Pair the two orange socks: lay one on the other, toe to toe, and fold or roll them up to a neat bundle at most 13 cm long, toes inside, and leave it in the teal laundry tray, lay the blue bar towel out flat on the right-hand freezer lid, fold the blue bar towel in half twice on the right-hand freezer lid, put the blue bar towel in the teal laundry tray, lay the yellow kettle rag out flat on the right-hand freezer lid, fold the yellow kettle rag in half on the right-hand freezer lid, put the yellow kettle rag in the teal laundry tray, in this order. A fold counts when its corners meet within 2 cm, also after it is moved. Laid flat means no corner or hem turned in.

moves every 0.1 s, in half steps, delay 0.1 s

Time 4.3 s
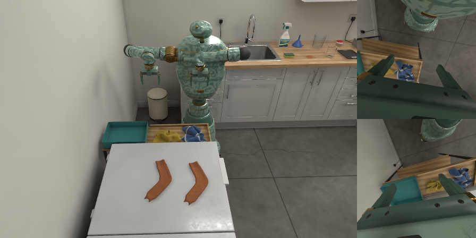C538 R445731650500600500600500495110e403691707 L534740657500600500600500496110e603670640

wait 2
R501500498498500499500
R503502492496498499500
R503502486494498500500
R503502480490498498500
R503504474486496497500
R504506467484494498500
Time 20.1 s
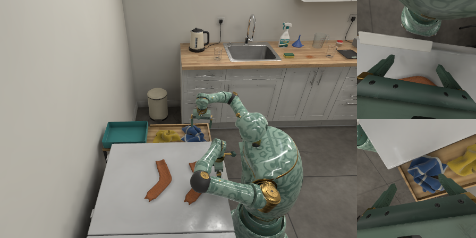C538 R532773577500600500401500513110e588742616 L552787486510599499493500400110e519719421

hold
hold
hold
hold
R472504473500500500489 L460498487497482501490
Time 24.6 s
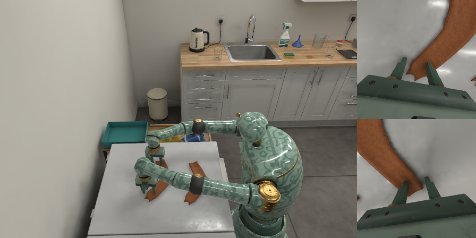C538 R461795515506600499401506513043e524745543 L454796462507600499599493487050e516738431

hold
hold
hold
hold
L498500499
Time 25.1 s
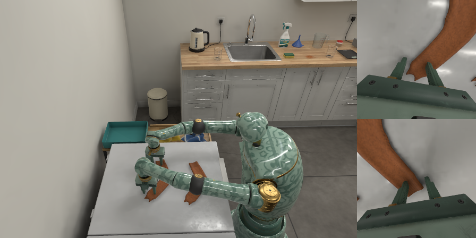C538 R461795515506600499401506513043e524745543 L454796462507600499599493487050e515738431

hold
hold
hold
R502512501 L500504500
R502516501 L500506500
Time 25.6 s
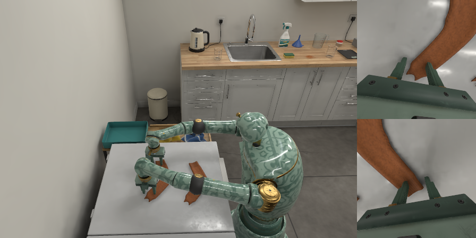C538 R461795515506600499401506513043e524745544 L454796462507600499599493487050e515738432

L498508499
hold
hold
R502514501500500496489 L501508498501500498488
R504514501500500496479 L501508496501500498475
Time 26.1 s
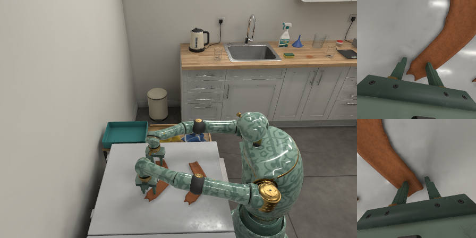C538 R461795515505600500401505513043e524745544 L454796462506600499599494487050e515738431

R506512502e499514502 L503508497
R508512503500500496490 L507506498499500497490
R508510503499500497490 L507508498499500497490
R503510503501500498494 L503508497498500499492
R503508503501500498494 L503508497500500500492
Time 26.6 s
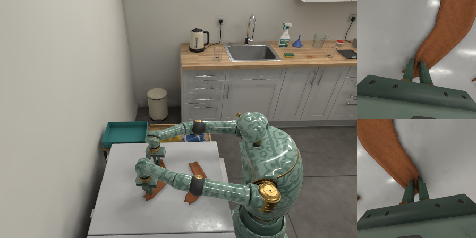C538 R462795515506600499401506513004e524746545 L454796462507600499599493487006e515737429

R503508503
L501508498501500498495
R501502503 L503502499
R508484501 L509486499
R515464499 L514464497
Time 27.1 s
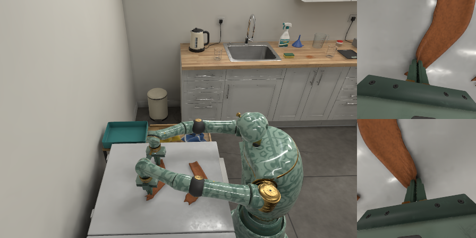C538 R462795515507600499401507513004e524746547 L455796461507600499599493487003e515736427

R520450499 L518450496
R518454498 L518452498
R511470500 L513470500
R504488500 L506488500
R503496499 L503496499
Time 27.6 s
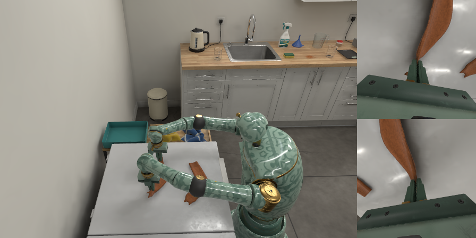C538 R466785515507600499401507513004e525741550 L458787461507600499599493487003e516729422

hold
R503498499
hold
hold
hold
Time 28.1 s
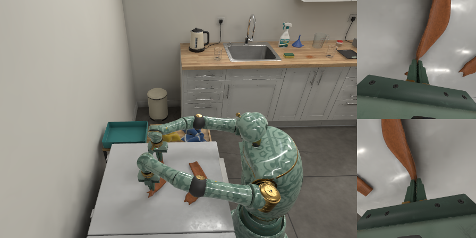C538 R466785515507600499401507513004e525741550 L458786461507600499599493487003e516729422

L502500501
L504500501
hold
hold
hold
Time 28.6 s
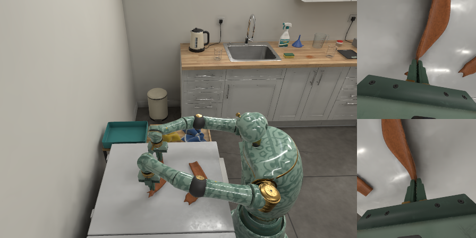C538 R466785515507600499401507513004e525741550 L459787461507600499599493487003e516729422

R531488497 L531486497499500502500
R562476493501500503500 L562476493499500504500
R579466493500500504500 L580466491500500504500
R579468493 L580468491501500503500
R575472493499500502500e513504545 L577470492
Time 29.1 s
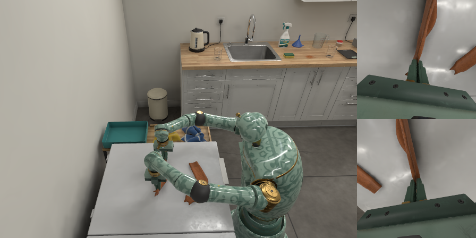C538 R478780513504600499401504513004e528740563 L471782459504600499599496487003e519721405

R576470492501500503500e513496539 L577470492500500500500
R578470490501500503500e514484533 L577470492499500502500
R578470490 L577470492501500503500
R576472492499500502500 L576472492501500503500
R575476493 L576476492499500502500
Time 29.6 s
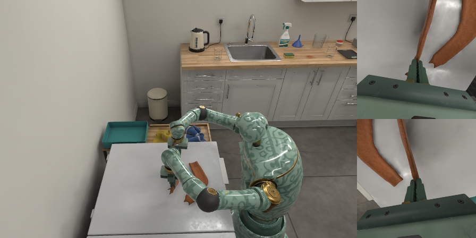C538 R497773510501600500401501513004e531738571 L491774457502600500599498487003e526714392

R573480493 L576480492499500502500
R571486492502500501500 L571484492
R569490491 L569492491
R567496493 L569496493500500500500
R566500494 L566500494
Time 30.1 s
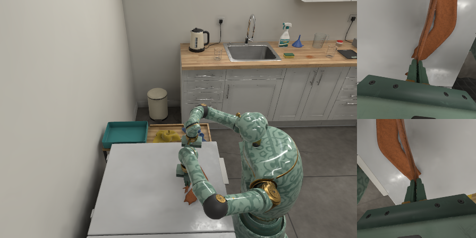C538 R516769508499600500401499513004e533738574 L509771455500600500599500487003e530712384

R566504494 L564504494
R565506492 L563508491
R563508491 L563508491
R562508493 L562508493
R557510495 L558512494
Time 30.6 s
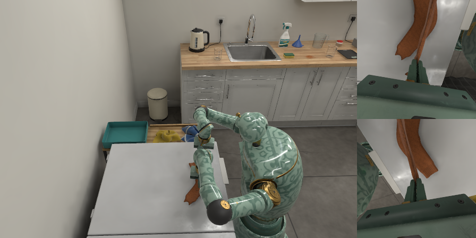C538 R533771506500600500401500513004e532742573 L526772453500600500599500487003e533713380

R537522497 L538522495
R518532498 L516532497499500497500
R489530500500500496500 L489528502498500495500
R466520505499500491500 L466520505498500493500
R453514506498500489500 L453514506500500489500
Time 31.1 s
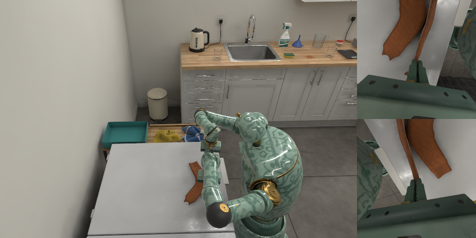C538 R537777505502600500401502513004e532747573 L531778452502600499599497487003e531716380

R451512505498500489500 L450514507500500489500
R451516505498500489500 L450516507500500489500e485506522
R453522506499500487500 L453520506498500489500
R457530506499500487500 L457530506499500487500
R464538504499500487500 L464538504499500487500
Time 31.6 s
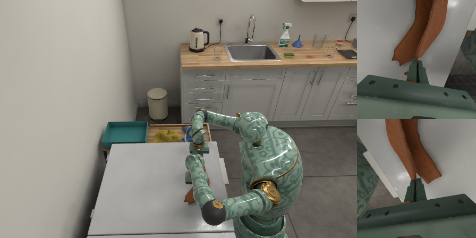C538 R524782507514599498402514513004e533749575 L518783454514599498598486487003e526720386

R473546503499500487500 L473544503499500487500
R482546502498500489509 L482544502499500487510
R491530501498500493500 L489530502
R494508500499500497514 L493510502501500498520
R491498501499500502500 L493500502501500503500
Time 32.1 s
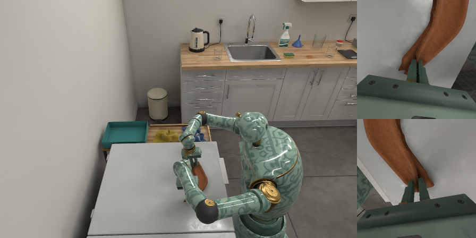C538 R519792508524597497404525512023e533753575 L512793455524597496596475488003e523725389

R487498501500500504503 L487498501500500504523
R473500503501500509500 L473498503502500507500
R464496506501500513503 L464496504502500511503
R464484504502500518500e498488499 L466486505502500518500
R473472505503500520506 L473472505501498522508
